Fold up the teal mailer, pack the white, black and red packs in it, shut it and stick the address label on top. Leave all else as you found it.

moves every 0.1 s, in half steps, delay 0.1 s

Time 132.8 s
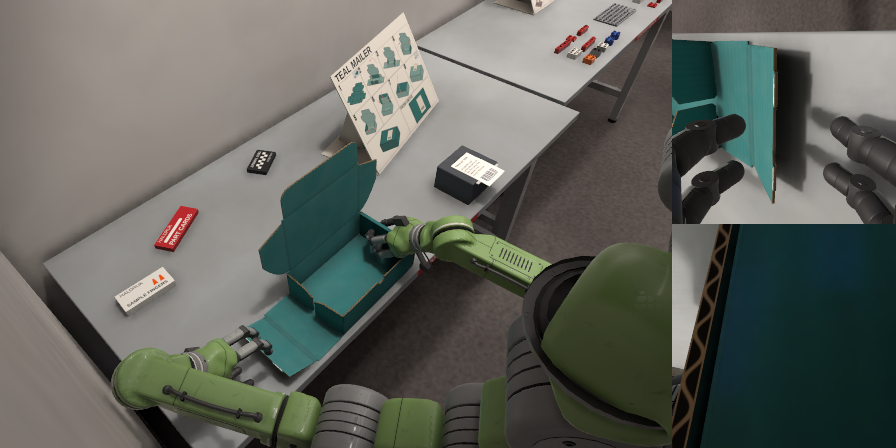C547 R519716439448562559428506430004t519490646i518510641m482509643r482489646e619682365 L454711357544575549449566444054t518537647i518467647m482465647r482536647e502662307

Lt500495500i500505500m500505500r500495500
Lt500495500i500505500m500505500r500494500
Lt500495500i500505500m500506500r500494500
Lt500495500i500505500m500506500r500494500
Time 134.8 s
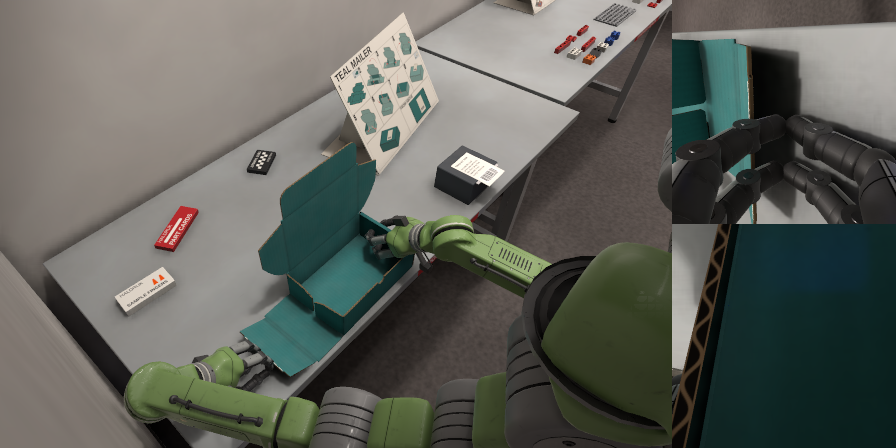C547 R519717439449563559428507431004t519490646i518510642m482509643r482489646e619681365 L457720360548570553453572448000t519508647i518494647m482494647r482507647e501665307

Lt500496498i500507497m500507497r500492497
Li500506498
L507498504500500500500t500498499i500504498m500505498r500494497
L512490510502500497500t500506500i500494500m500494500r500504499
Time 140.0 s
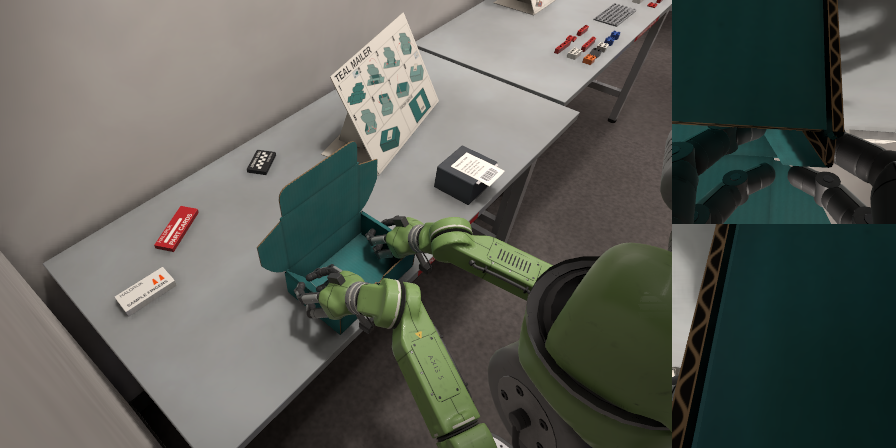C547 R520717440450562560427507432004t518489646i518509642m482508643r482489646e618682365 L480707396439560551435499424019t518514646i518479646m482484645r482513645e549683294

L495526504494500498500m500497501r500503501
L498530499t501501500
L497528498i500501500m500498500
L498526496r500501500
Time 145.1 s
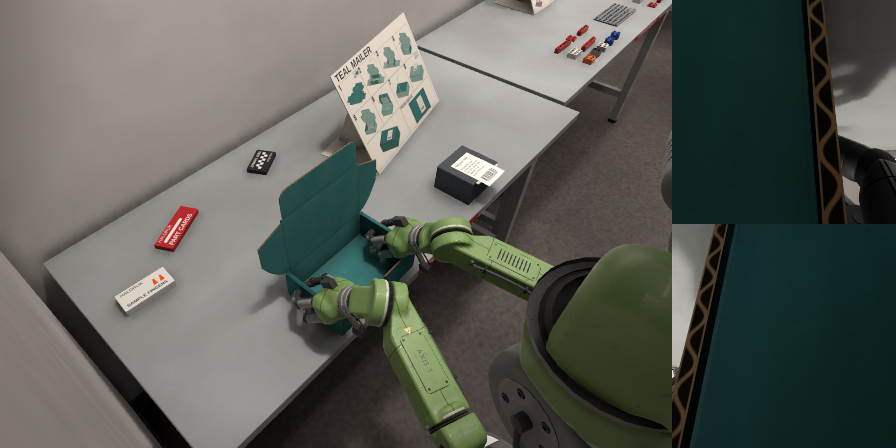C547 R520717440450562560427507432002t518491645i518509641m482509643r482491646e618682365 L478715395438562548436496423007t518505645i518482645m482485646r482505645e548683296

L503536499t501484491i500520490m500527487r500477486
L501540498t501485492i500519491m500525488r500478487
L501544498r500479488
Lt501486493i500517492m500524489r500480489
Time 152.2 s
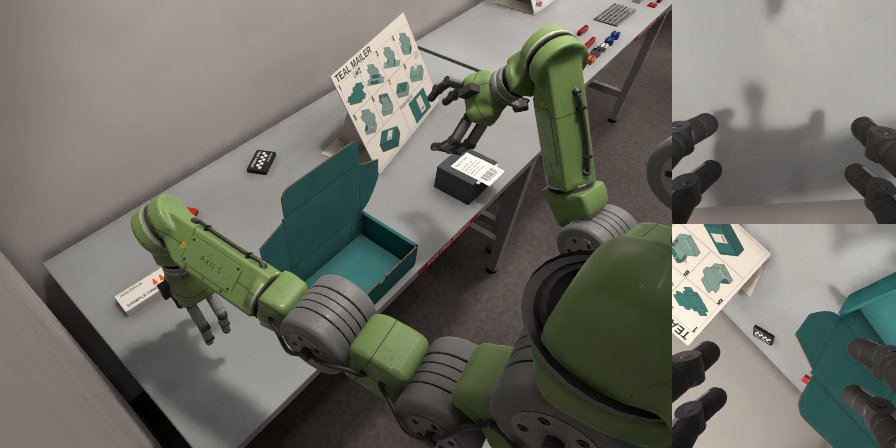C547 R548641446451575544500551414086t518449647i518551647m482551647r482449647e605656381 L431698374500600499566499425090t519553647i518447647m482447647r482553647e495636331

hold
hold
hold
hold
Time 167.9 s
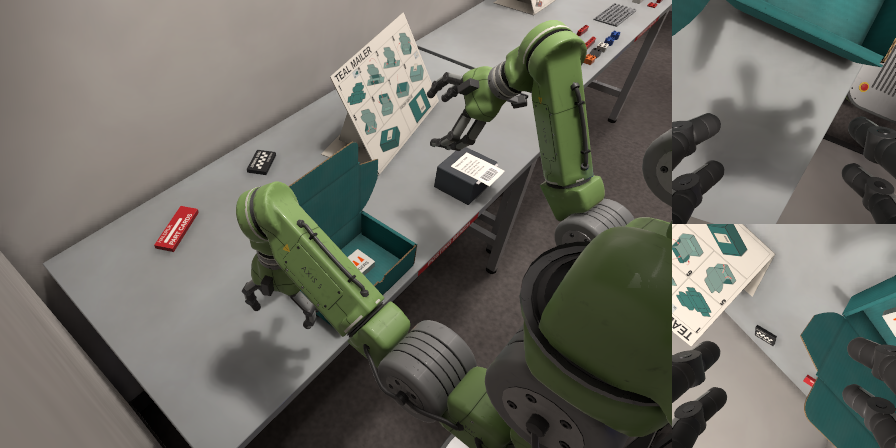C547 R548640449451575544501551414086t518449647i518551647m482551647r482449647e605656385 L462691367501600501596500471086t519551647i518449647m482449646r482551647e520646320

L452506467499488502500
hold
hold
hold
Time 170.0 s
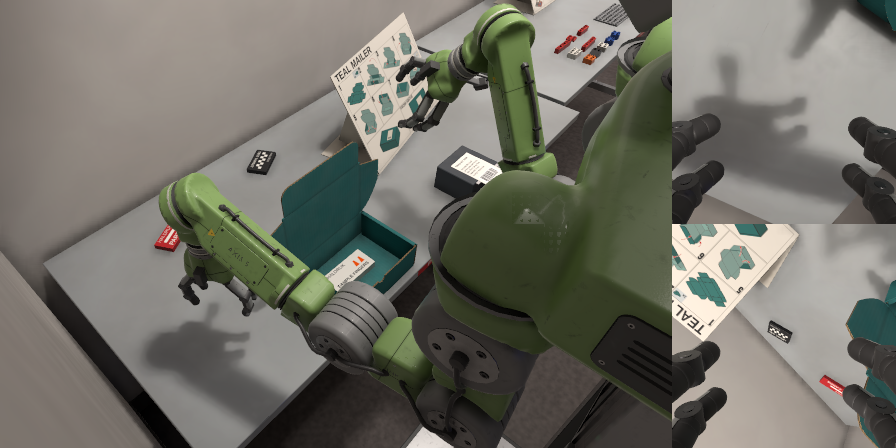C547 R528640470452575544500551414086t518449647i518551647m482551647r482449647e585656406 L436692387500600500597500475086t519551647i518449647m482449646r482551647e496646342

B557496497
B559496497
B559496497
B558497498
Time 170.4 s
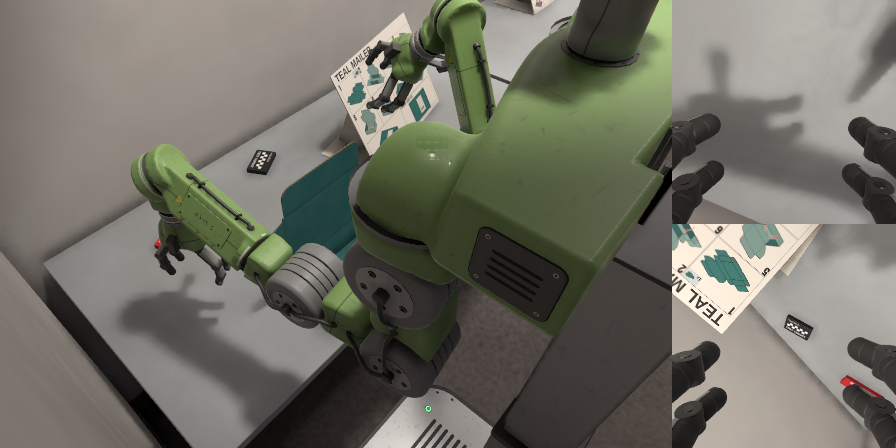C547 R515640486452576545499551414086t518449647i518551647m482551647r482449647e569656424 L421692403500600500597500475086t519551647i518449647m482449646r482551647e480646361

B555497498
B553497498
B549497497
B544497498
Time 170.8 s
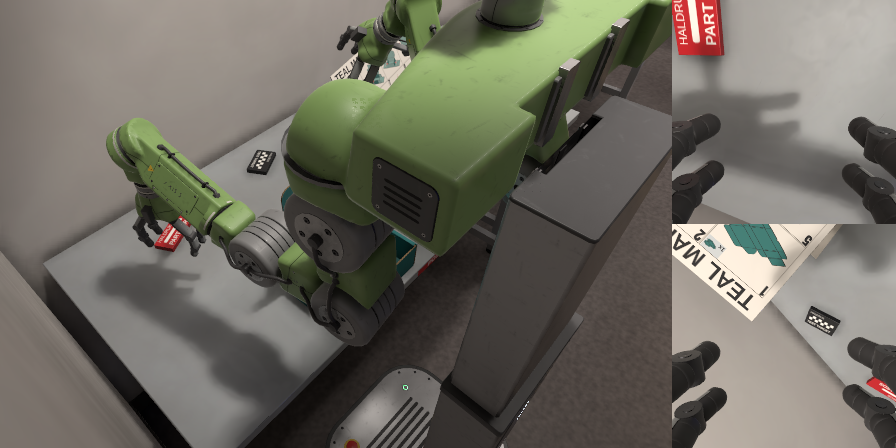C547 R500641504452576545499551414086t518449647i518551647m482551647r482449647e554656440 L406692421500600500597500474086t519551647i518449647m482449646r482551647e465646377

B538497498
B532498499
B526499499
B519499499
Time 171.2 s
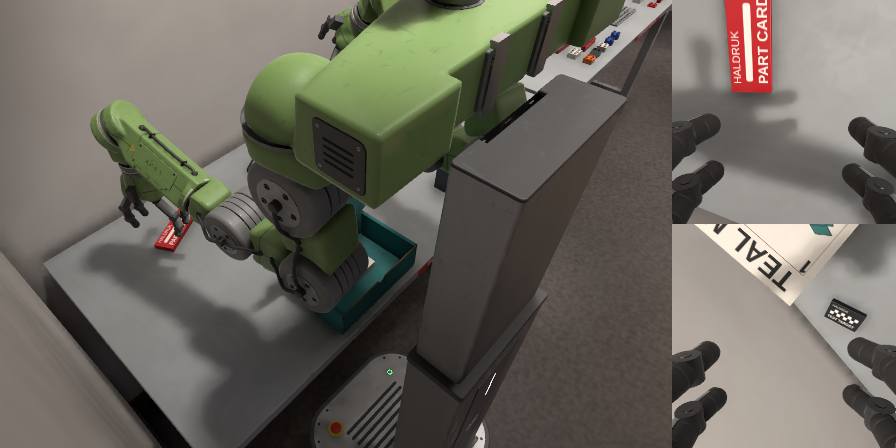C547 R490641516453576545499550414086t518449647i518551647m482551647r482449647e545656450 L396692433500600500596500474086t519551647i518449647m482449646r482551647e456646388

B511499499
hold
hold
hold
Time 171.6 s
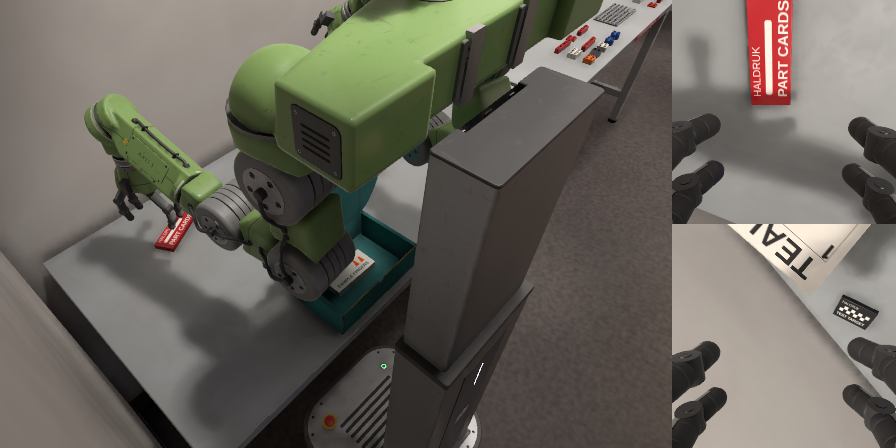C547 R488641519453576545498551414086t518449647i518551647m482551647r482449647e543656452 L393692437500600500596500473086t519551647i518449647m482449646r482551647e454646390

hold
hold
hold
hold
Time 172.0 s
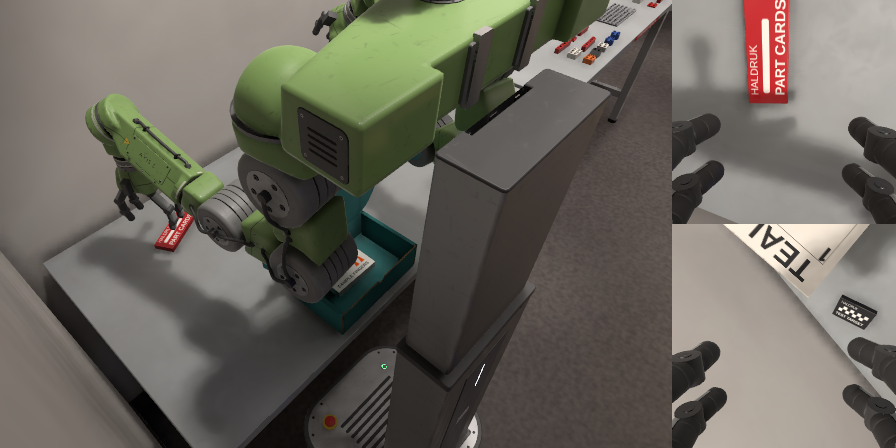C547 R488640518453575545498551414086t518449647i518551647m482551647r482449647e543656453 L394692436500600500596500473086t519551647i518449647m482449646r482551647e453646391

hold
hold
R457490497482538503500t500496500i500504500m500504500r500496500 L504502519
R411484498464576505500e418440533 L502508542
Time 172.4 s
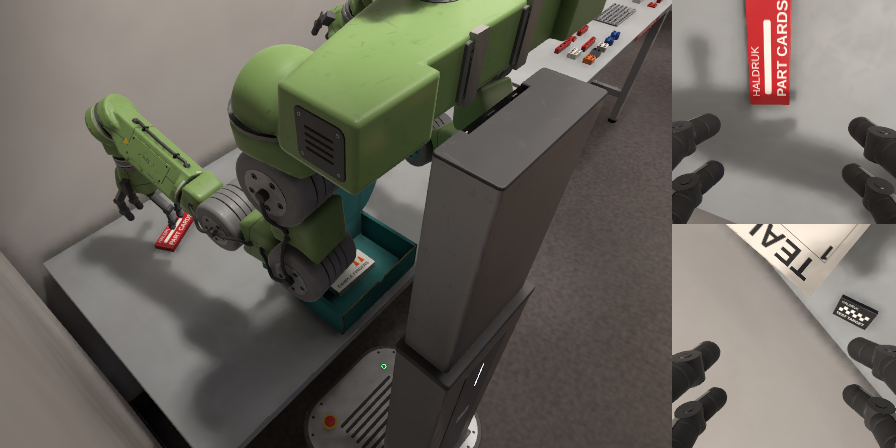C547 R485640518456577546490546412087t518448647i518552647m482551647r482449647e541653454 L394692438500600500596500473086t519551647i518449647m482449646r482551647e453646391

R388484498458594507500 L500510552
R388492501461594506500m500502500r500498500 L499512554
R402514495464588505500e409430528 L503512552
R419536489465580506500 L507508549
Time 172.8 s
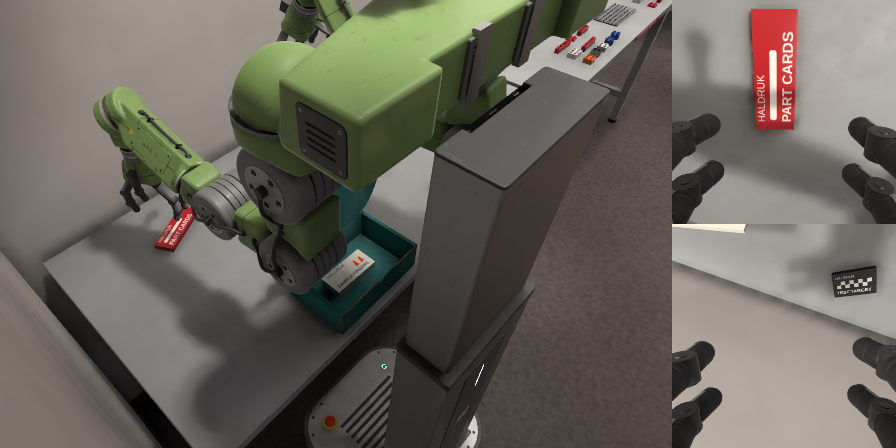C547 R466639519481589542439523424093t518445647i518555647m482555647r482445647e521636460 L394694448500600500596499473086t519551647i518449647m482449646r482551647e450645398

R434566489469572509500 L507506549
R447592486471566508500 L507504552
R455616486472562506500 L506506551
R459630486472558506500 L505508548
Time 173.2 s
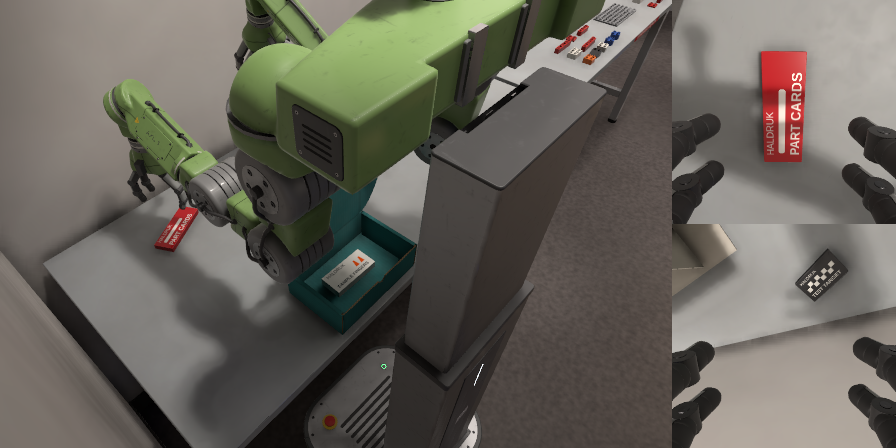C547 R452655516496596527408507461094t518445647i518555647m482555647r482445647e512632463 L394696459500600500596500473086t519551647i518449647m482449646r482551647e448643405

R459636486474556507500 L502506530
R461636487475556506500
R462636485475558506500
R465626485477554507500
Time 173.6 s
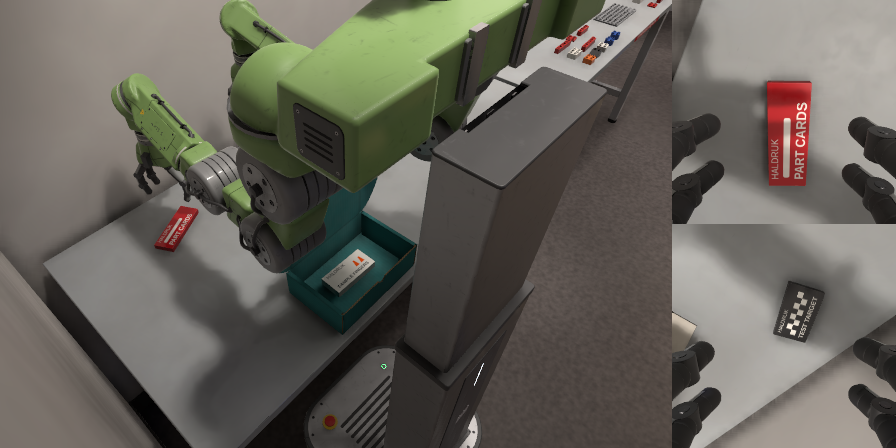C547 R443683513502600509400502501094t518445647i518555647m482555647r482445647e506636467 L394698464500600500596500473086t519551647i518449647m482449646r482551647e447643407

R479580492486534508500
R495530497 L503498499
R503502499500502504500
hold
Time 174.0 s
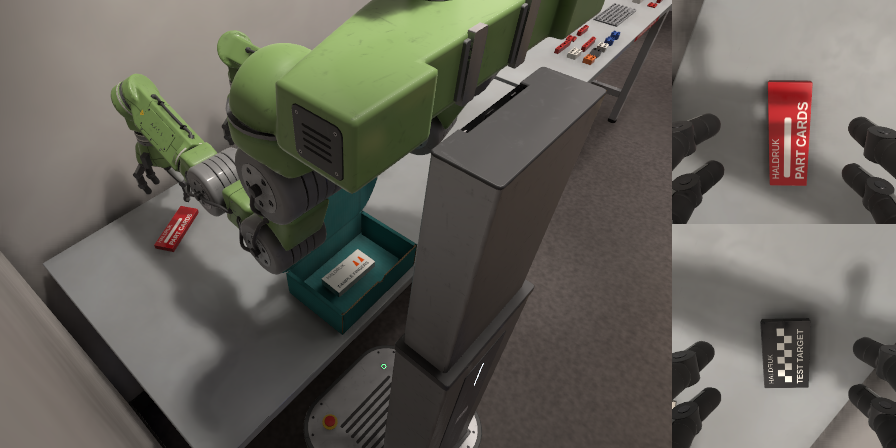C547 R439697511500600500402500522094t518445647i518555647m482555647r482445647e504639469 L394697464500600500596500473086t519551647i518449647m482449646r482551647e447643407

hold
R502530511t500504500i500498500m500498500r500502500 L500528481500498500500t500498500i500503500m500503500r500497500
R504562524500502500500t500506500i500496500m500496500r500504500e492530516 L499558464t500495500i500505500m500506500r500495500e501518491
R503574528i500495500m500496500r500504500 L499574457500498500500r500495500
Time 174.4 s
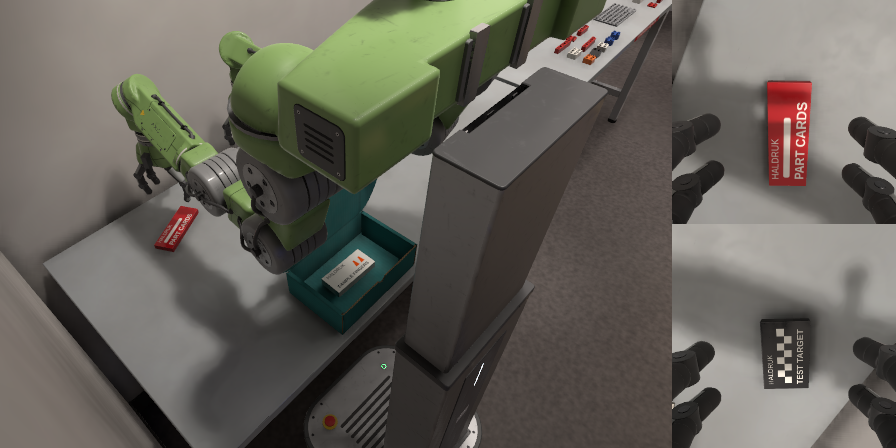C547 R439701512500600500402500522091t518447647i518554647m482554647r482446647e504641470 L394701462500600500597500474084t519550647i518450647m482450646r482550647e448645405

R505570527502502501500t500502500i500495500m500496500r500504500 L498568461i500505500m500506500r500495500
R504558517502502501500i500495500m500496500r500505500 L501558472500498500500t500498500i500505500m500505500r500495500
R505548508t500501500i500495500m500496500 L501548484i500505500m500505500r500495500
R503538502t500502500i500495500m500496500r500505500 L503540492t500498500i500505500m500505500r500495500
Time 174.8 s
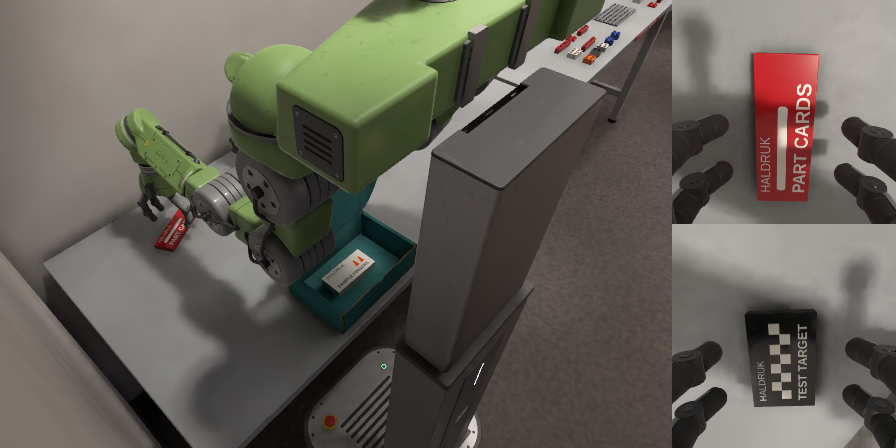C547 R440716517501600499403501523081t518451647i518547647m482549647r482452647e503645473 L394716455501600500597499475073t519545647i518457647m482457646r482543647e449651401

R504534500t500503500i500495500m500495500r500505500 L502536497t500497500i500505500m500505500r500495500
R503520499t500503500i500495500m500495500r500505500 L503520499t500495500i500505500m500505500r500495500
Rt500503500i500495500m500495500r500505500 L503506499t500495500i500505500m500505500r500495500
Rt500503500i500495500m500495500r500505500 Lt500495500i500505500m500505500r500495500
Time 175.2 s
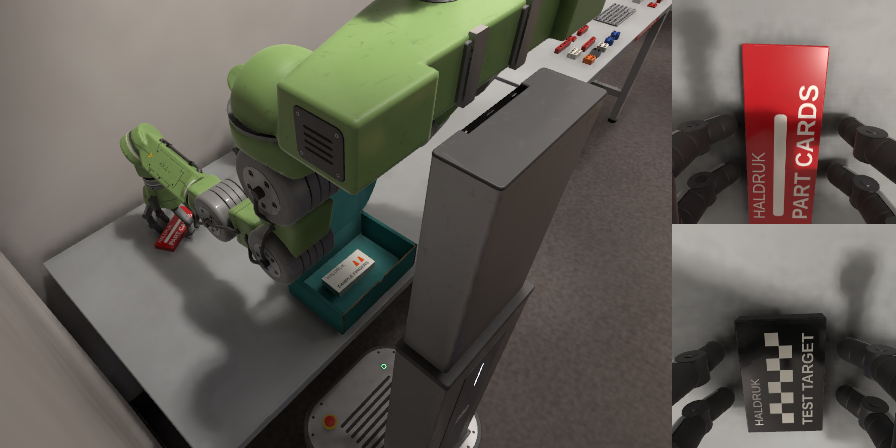C547 R440721518500600500403500523071t518454647i518542647m482543647r482457647e502647473 L394721455501600500597499475062t519541647i518462647m482463646r482538647e449653401

Rt500503500i500495500m500495500r500505500 Lt500495500i500505500m500505500r500495500
Rt500504500i500495500m500495500r500505500 Lt500495500i500505500m500505500r500495500e502522501
Rt500504500i500495500m500495500r500505500 Lt500495500i500505500m500505500r500495500e502522501
Rt500505500i500495500m500495500r500505500 Lt500495500i500505500m500505500r500495500
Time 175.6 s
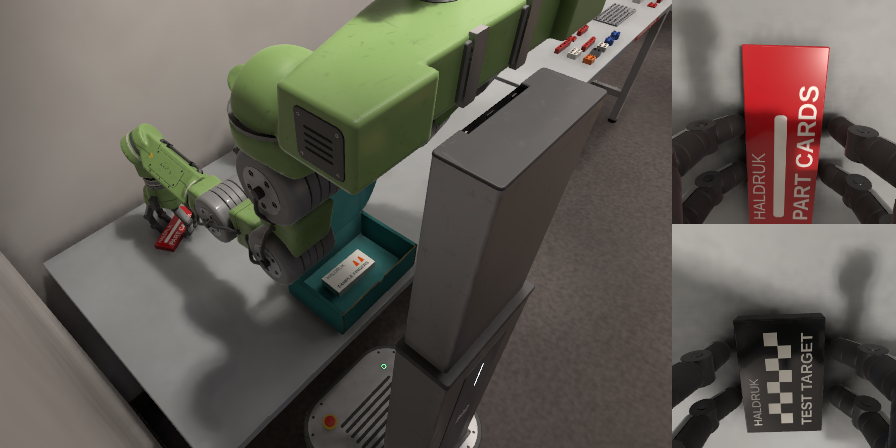C547 R440721517500600500403500523063t518458647i518537647m482538647r482462647e503647473 L394721454500600500597500475052t519535647i518467647m482468646r482533647e449655401

Rt500505500i500495500m500495500r500505500 Lt500495500i500505500m500499500r500499500
Rt500505500i500499500m500495500r500500499 Lt500498500i500500499m500499500
Rt500505500m500500499r500500499 Lt500496499i500507499m500507499r500492499
Rt500503499i500495499m500495499r500505499 Lt500492498i500514497m500514497r500485497
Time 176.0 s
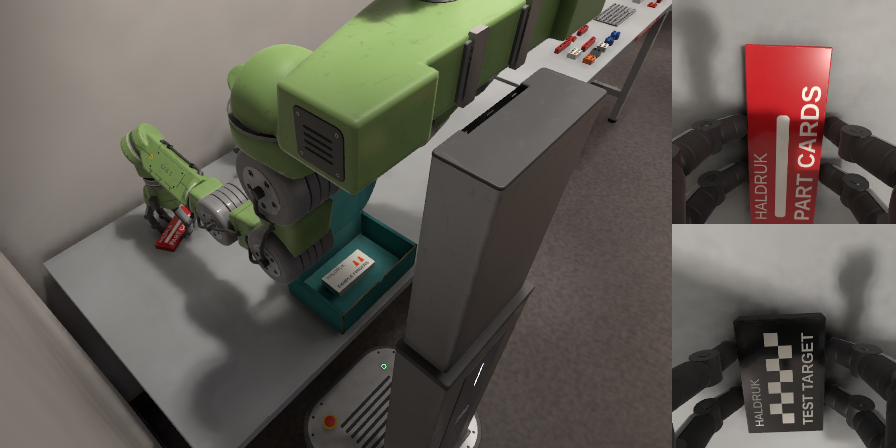C547 R440721517500600500403500523056t518463647i518535647m482535647r482463647e503647473 L394721455500600500597500475048t519532647i518468647m482468647r482532647e449655401

Rt500507499i500487498m500489498r500513499 Lt500488497i500520495m500519495r500481495
Rt500511498i500481496m500481497r500519497 Li500518495
Rt500512498i500481496m500481496 L502496497m500517496
Rm500482496r500518496
hold
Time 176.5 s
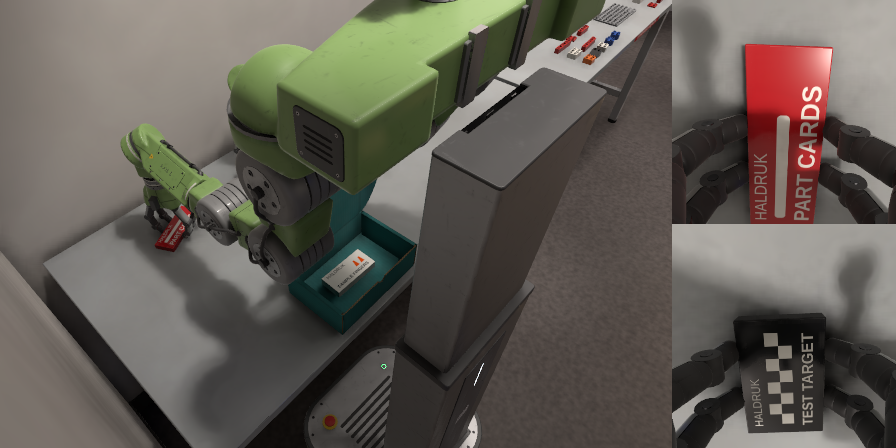C547 R440721517500600500403500523053t518464647i518533647m482534647r482465646e503647473 L394721454500600500597500475045t519531646i518470646m482470646r482531647e449655401

hold
R503470499 L503468499
R503440499 L501436498
R506406499502500501500e499480502 L499408490501506503500e499476497
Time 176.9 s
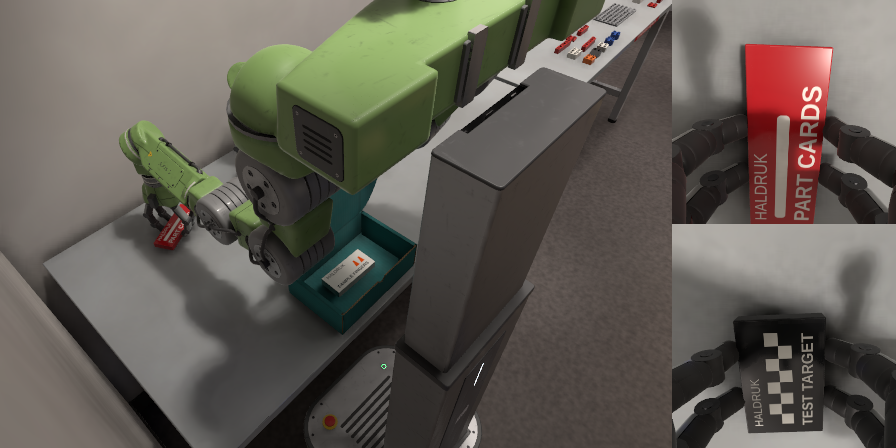C547 R440713518500600500403500523053t518464647i518533647m482534647r482465646e503645473 L393713454500600500597500475045t519531646i518470646m482470646r482531647e450653400

R510388499502500504500e509468496 L496400469501516503500e498490499
R519372503507500507500 L484404435501536503500
R530370505511500509500 L473418405502554504500
R536370506511500512500 L470428386502564504500
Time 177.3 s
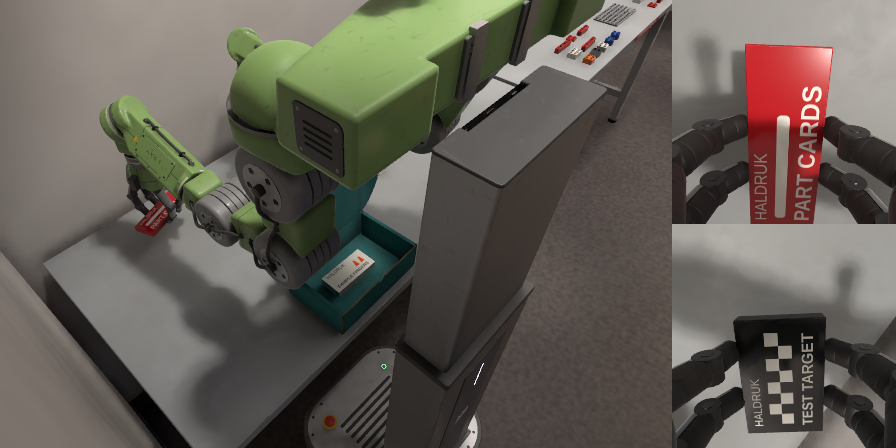C547 R444688519494600506403492523053t518464647i518533647m482534647r482465646e508640470 L389694440497600503586504448045t519531646i518470646m482470646r482531647e451651394

R535370508511500512500 L471432392502560504500
R536368511513500513500 L481456429501540503500
R536370511513500513500
R536372511511500512500 L499498497
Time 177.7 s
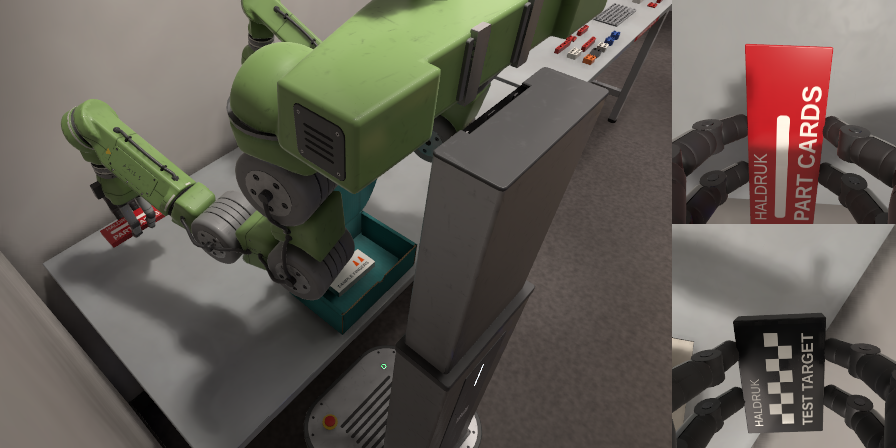C547 R451661521483597516404480522053t518464647i518533647m482534647r482465646e516633467 L386687428496600505571506430045t519531646i518470646m482470646r482531647e451650387

R539374510511500512500e515464502
R551388506515502514500e519492500 Le499490502
R564410500520502517500
R587444493522500521500
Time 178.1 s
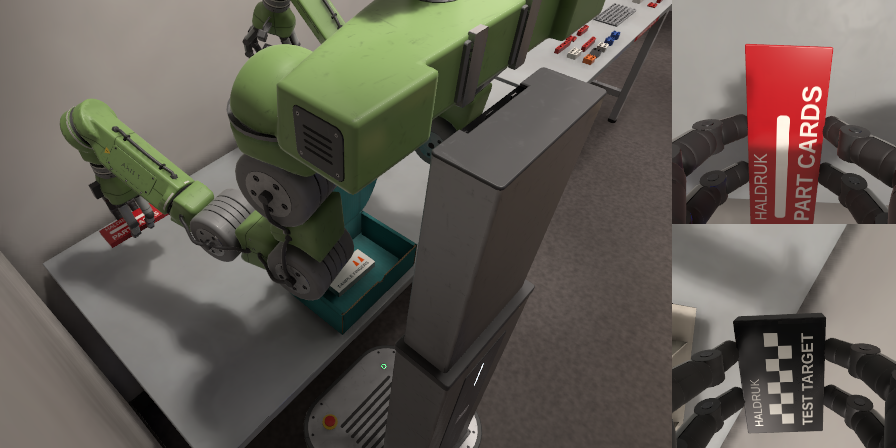C547 R461640522472592528408466519053t518464647i518533647m482534646r482465646e521630466 L386687428496600504571505430045t519531646i518470646m482470646r482531647e451649387

R606476486524500525500e577578461
R613502482526500526500
R612516481526500526500
R587514486519500519500
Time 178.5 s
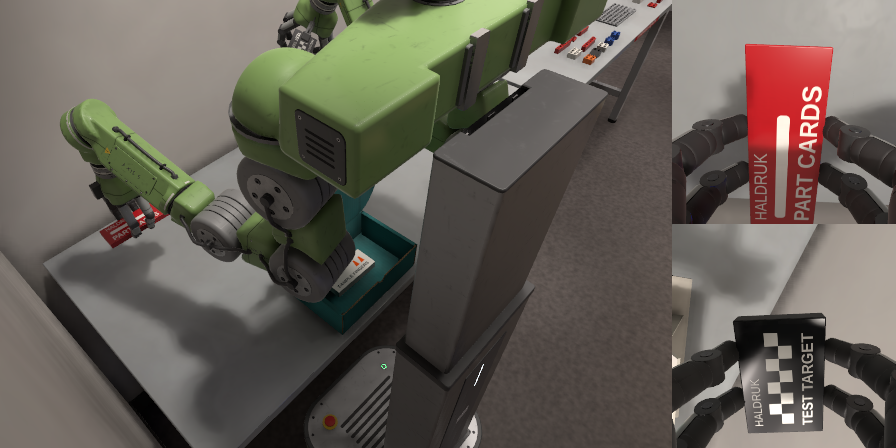C547 R483640519455578544416446510053t518464647i518533647m482534646r482465646e539649456 L386687428496600504571505430045t519531646i518470646m482470646r482531647e451649387

R545508493509500508500
hold
R498502499
hold
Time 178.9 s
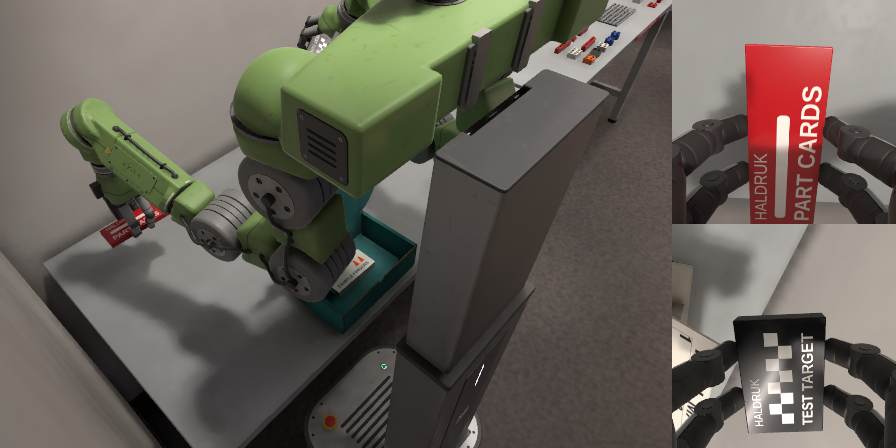C547 R486640519454576545417445509053t518464647i518533647m482534646r482465646e543653452 L386687428496600504571505430045t519531646i518470646m482470646r482531647e451649387

hold
hold
R505498496 L505496496
R504498498
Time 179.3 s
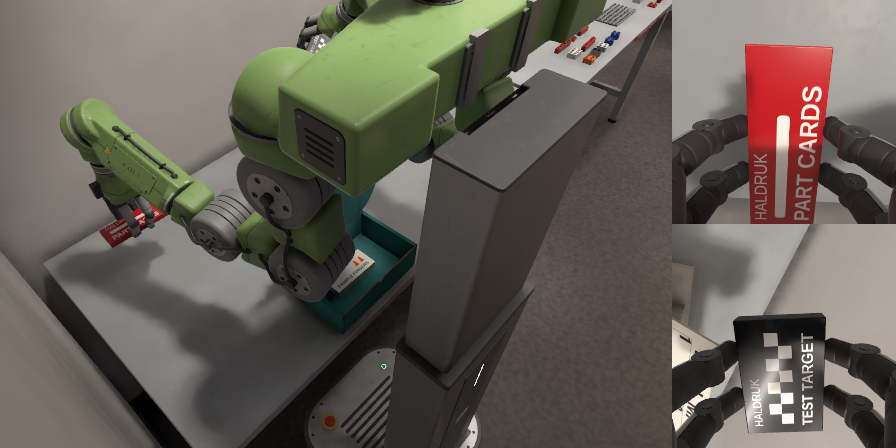C547 R486640519454577545417445509053t518464647i518533647m482534646r482465646e543653452 L386687428496600504571506430045t519531646i518470646m482470646r482531647e451649387

L503498499
hold
hold
hold
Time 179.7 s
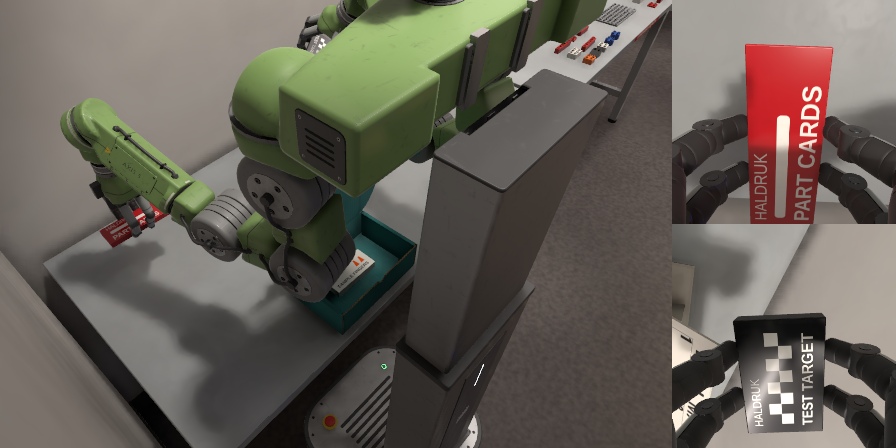C547 R486640519454577545417445509053t518464647i518533647m482534646r482465646e543653452 L386687428496600504571505430045t519531646i518470646m482470646r482531647e451649387

B495500500
B487500501
B477500501
B468500501
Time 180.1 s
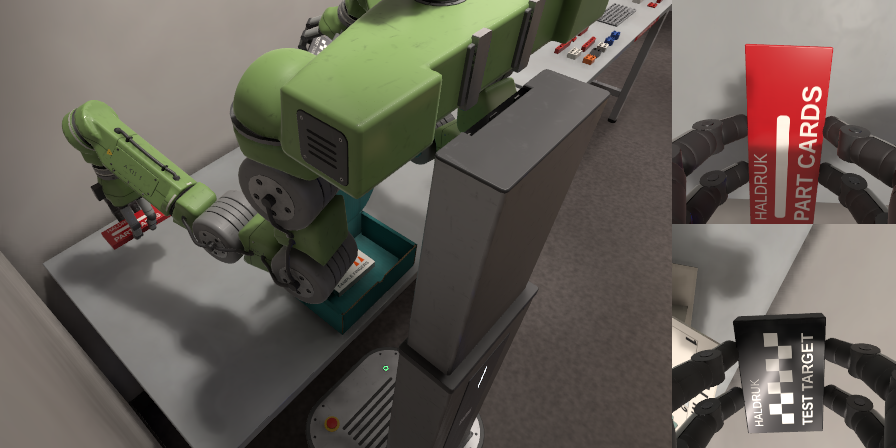C547 R488641516454577545417445509053t518464647i518533647m482534646r482465646e546653449 L389687425496600504571505430045t519531646i518470646m482470646r482531647e455649384

B459499502
B451499502
B444499502
B438500502
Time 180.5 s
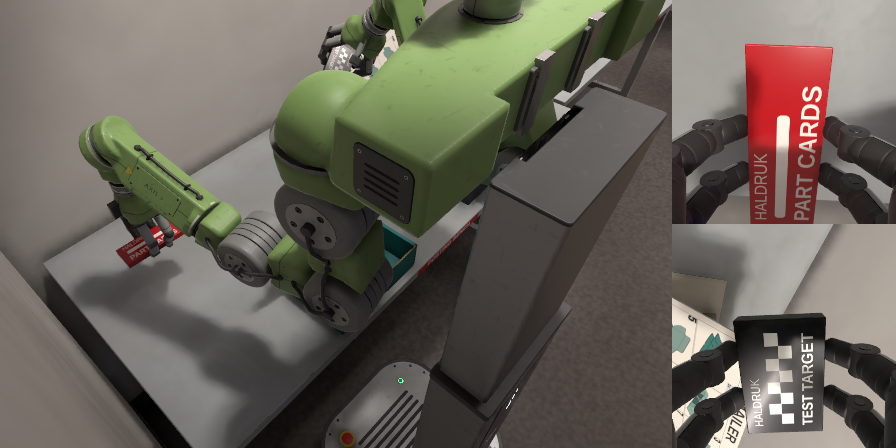C547 R503640502454577545417445509053t518464647i518533647m482534646r482465646e560653435 L404687410496600504572505430045t519531646i518470646m482470646r482531647e469649370

B434499503
B431499503
B428499504
B427499503
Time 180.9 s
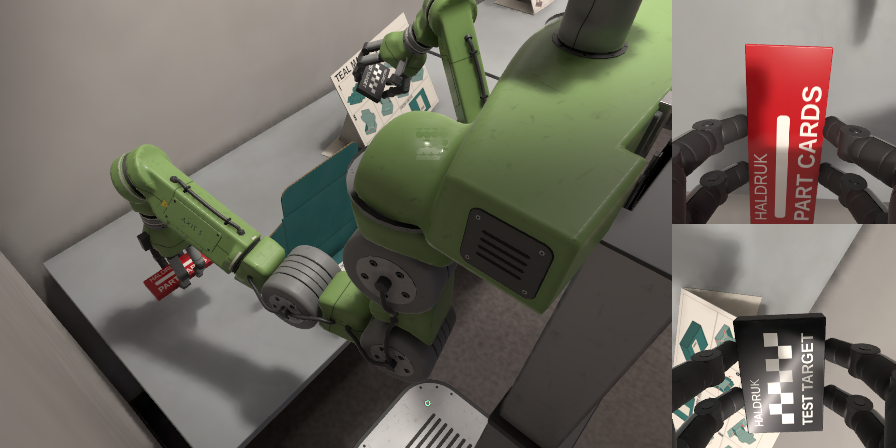C547 R522640481453577544417445508053t518464647i518533647m482534646r482465646e580653416 L424687389496600504572505431045t519531646i518470646m482470646r482531647e490649349

B428499503
B430499503
B434499503
B438499503
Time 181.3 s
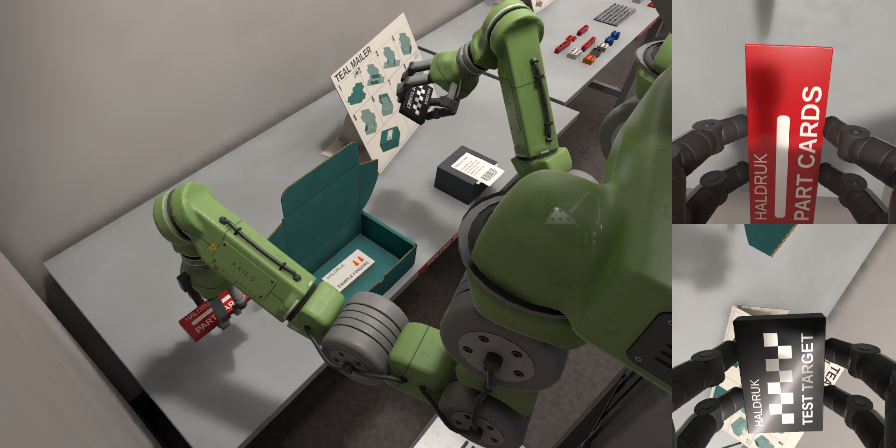C547 R545640458453577544417445507053t518464647i518533647m482534646r482465646e601653396 L448687365496600504573506432045t519531646i518470646m482470646r482531647e511649329

B444500502
B451500502
R500500500 B458500502
B467499502
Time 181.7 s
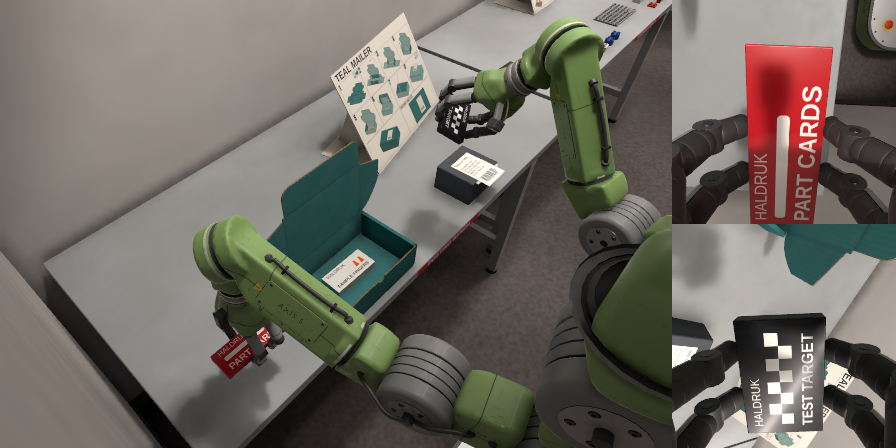C547 R559640444453576544417445506053t518464647i518533647m482534646r482465646e616653382 L463687351496600504573506432045t519531646i518470646m482470646r482531647e527649314

B476500501
B486500500
hold
hold
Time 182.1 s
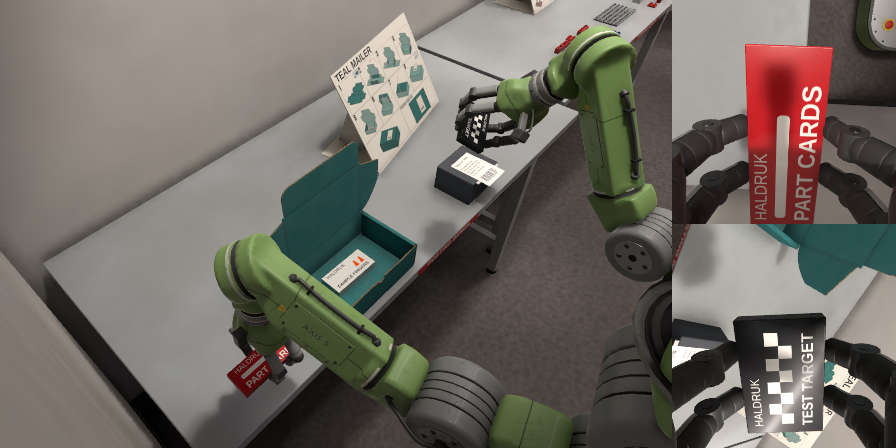C547 R563640441453576544417445506053t518464647i518533647m482534646r482465646e622653377 L467687347496600504573506432045t519531646i518470646m482470646r482531647e532649309

hold
hold
hold
hold
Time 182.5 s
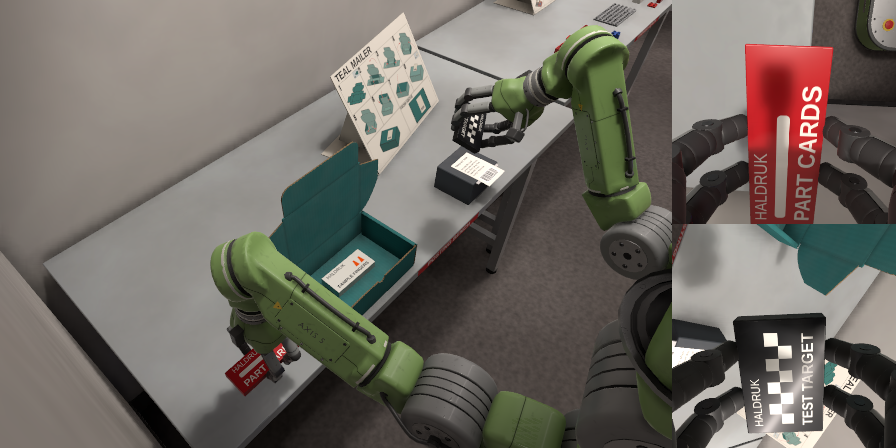C547 R562640442453577544417445507053t518464647i518533647m482534646r482465646e622653377 L466687348496600504573505432045t519531646i518470646m482470646r482531647e532649309

hold
hold
hold
hold
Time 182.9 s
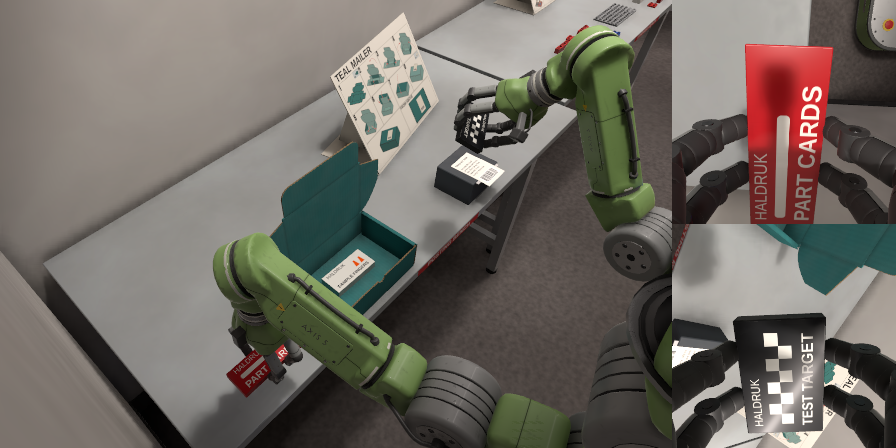C547 R563640442453577544417445507053t518464647i518533647m482534646r482465646e622653377 L466687348496600504573506432045t519531646i518470646m482470646r482531647e532649309

R460534492488510493500e475504510
R421570483475522487500e450502516
R402588479470526484500e439498518
R402588479470528484500
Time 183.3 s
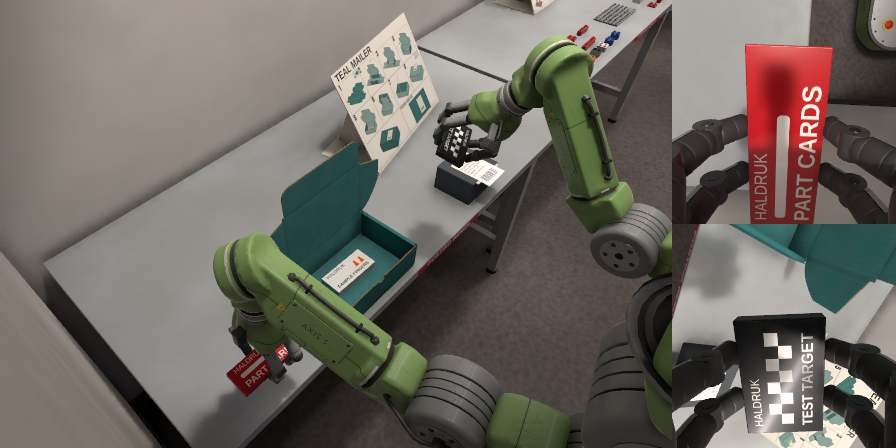C547 R547655439466587536414456527053t518464647i518533647m482534646r482465646e613653380 L466687348496600504573506432045t519531646i518470646m482470646r482531647e532649309

R407590472470528484500
R414592464470528484500
R423594456469528485500
R432598450467530484500
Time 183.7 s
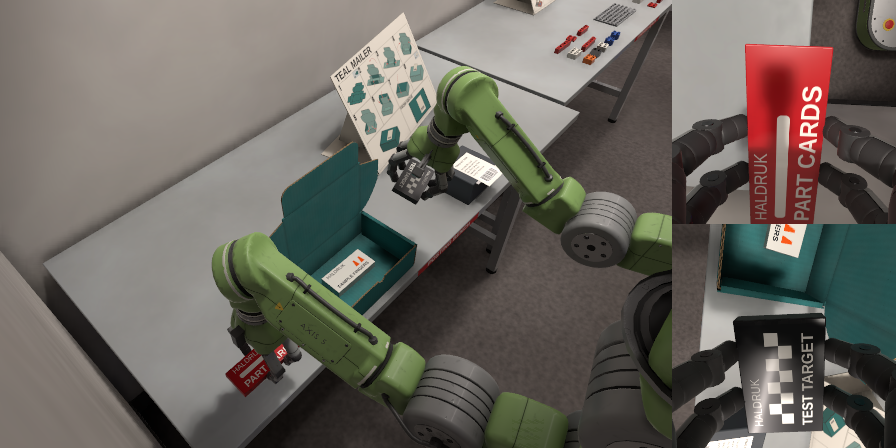C547 R531672432482596522417473549053t518464647i518533647m482534646r482465646e601648382 L466687348496600504573506432045t519531646i518470646m482470646r482531647e532649309

R435602445466532483500
R443596448467528484500
R465560466480518490500
R490520486492508497500
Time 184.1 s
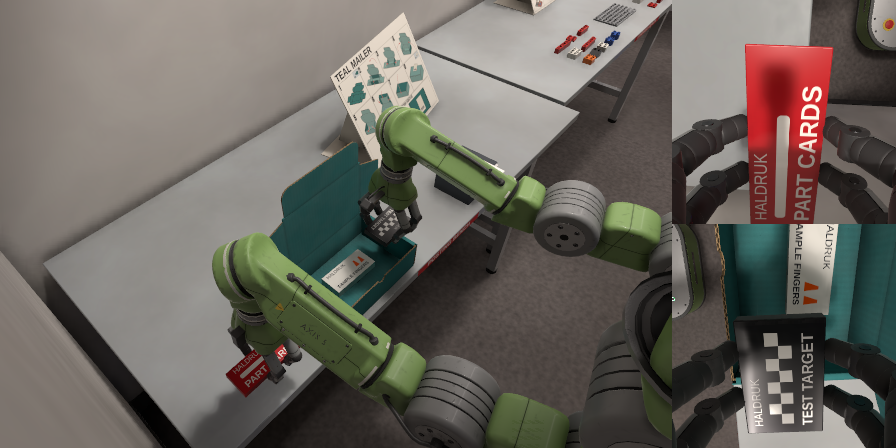C547 R520691422497600504427495568053t518464647i518533647m482534646r482465646e590645385 L465687348496600504573506432045t519531646i518470646m482470646r482531647e532649309

R502498497
R506496499
R498500496
R465508485
